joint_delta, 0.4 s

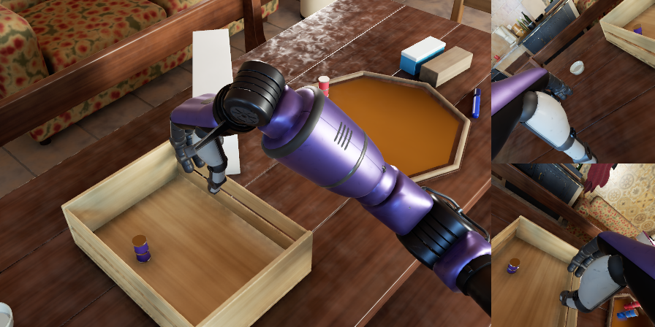R joints 99 26 -39 80 37 -103 35, 1014 -355 953, 7 -1 -100, 98 -17 7, 56, tips 26 41 218, 37 123 219, 7 123 220, -22 124 213, -48 128 191. L joints 94 26 -43 109 49 -116 54, 818 197 901, 0 0 -100, -100 0 0, 168, tips 26 19 216, 37 -182 218, 7 -183 219, -22 -184 213, -49 -181 180. Torso joints 144. Camera 292 199 1790, 54 -51 -67, -72 -69 -5

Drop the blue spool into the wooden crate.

R472576527541505488490501t500500500i500500500m500500500r500500500l500500500 L500500499501499500500500
